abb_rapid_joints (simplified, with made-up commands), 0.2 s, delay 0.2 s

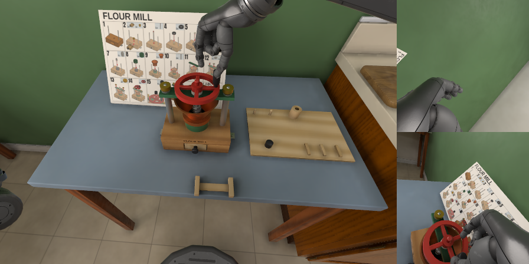R joints 118 30 -90 94 -77 61 -154, 502 6 1055, -12 13 -98, 72 69 0, 22, tips 15 21 124, 16 73 126, 7 43 74, -10 40 66, -21 39 59. L joints -36 50 26 133 -103 -57 -41, 309 442 1122, 0 0 100, -97 -26 0, 96, tips 15 11 123, 21 -104 125, 4 -105 125, -12 -105 122, -28 -103 103. Torso joints 212. Base. Head 4 45. Camera 132 7 1291, 61 4 -79, 6 -100 -1
T_ROB_R: MoveAbsJ [117.6,29.5,-89.7,93.8,-77.5,61.3,-153.5], v10, fine, tool0;
T_ROB_R: g_MoveTo 21.5;
T_ROB_R: Set_thumb [15.3,21.3,124.1];
T_ROB_R: Set_index [15.6,72.6,125.7];
T_ROB_R: Set_middle [6.6,43.2,74.0];
T_ROB_R: Set_ring [-9.6,40.5,65.9];
T_ROB_R: Set_little [-21.1,39.0,59.4];
T_ROB_L: MoveAbsJ [-36.1,50.2,25.7,133.0,-103.1,-57.5,-41.3], v10, fine, tool0;
T_ROB_L: g_MoveTo 96.0;
T_ROB_L: Set_thumb [15.0,10.8,123.5];
T_ROB_L: Set_index [20.6,-103.8,124.6];
T_ROB_L: Set_middle [3.6,-104.6,124.8];
T_ROB_L: Set_ring [-12.1,-105.0,121.7];
T_ROB_L: Set_little [-28.1,-103.1,103.0];
Set_torso [212.4];
Set_base [0.0,0.0,0.0];
Set_head [3.5,45.0];

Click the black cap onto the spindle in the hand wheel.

T_ROB_R: MoveAbsJ [116.4,37.3,-92.6,98.5,-83.6,60.3,-151.0], v300, fine, tool0;
T_ROB_R: g_MoveTo 22.0;
T_ROB_R: Set_thumb [15.5,20.8,124.1];
T_ROB_R: Set_middle [6.6,43.2,74.1];
T_ROB_R: Set_ring [-9.7,40.8,65.3];
T_ROB_R: Set_little [-20.8,39.0,59.5];
T_ROB_L: MoveAbsJ [-36.1,50.2,25.7,133.1,-103.1,-57.5,-41.3], v10, fine, tool0;
T_ROB_L: Set_thumb [15.3,10.6,123.5];
T_ROB_L: Set_index [20.9,-104.2,124.3];
T_ROB_L: Set_middle [3.6,-105.2,125.0];
T_ROB_L: Set_little [-28.0,-102.9,103.7];
Set_base [0.2,0.0,0.0];
